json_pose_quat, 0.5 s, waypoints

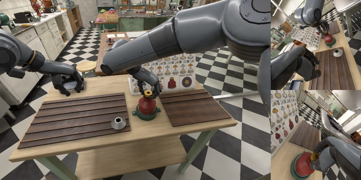R 553 -28 134, 0 -1 -100, -6 -100 1, 29, tips 17 25 123, 26 70 125, 6 72 125, -14 64 121. L 474 267 198, 0 0 -100, -71 71 0, 19, tips 17 -29 124, 25 -65 125, 6 -64 124, -13 -40 67. Base. Head 3 40. Camera 136 5 494, 77 4 -64, 6 -100 0
{"right": {"position": [0.553, -0.028, 0.134], "rotation": [0.006, 1.000, -0.031, -0.002], "gripper": 0.029, "thumb": [0.017, 0.025, 0.123], "index": [0.026, 0.070, 0.125], "middle": [0.006, 0.072, 0.125], "ring": [-0.014, 0.064, 0.121]}, "left": {"position": [0.474, 0.267, 0.198], "rotation": [0.002, 0.383, -0.924, 0.002], "gripper": 0.019, "thumb": [0.017, -0.029, 0.124], "index": [0.025, -0.065, 0.125], "middle": [0.006, -0.064, 0.124], "ring": [-0.013, -0.040, 0.067]}, "base": [0.000, 0.000, 0.000], "head": [0.058, 0.693]}

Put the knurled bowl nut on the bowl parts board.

{"right": {"position": [0.551, -0.028, 0.135], "rotation": [0.005, 0.879, 0.476, -0.005], "gripper": 0.014, "thumb": [0.021, 0.063, 0.107], "index": [0.024, 0.045, 0.116], "middle": [0.006, 0.056, 0.119], "ring": [-0.014, 0.063, 0.121]}, "left": {"position": [0.473, 0.267, 0.198], "rotation": [0.002, 0.383, -0.924, 0.004], "index": [0.025, -0.064, 0.124], "middle": [0.006, -0.065, 0.124]}, "base": [0.000, 0.000, -0.001], "head": [0.056, 0.693]}
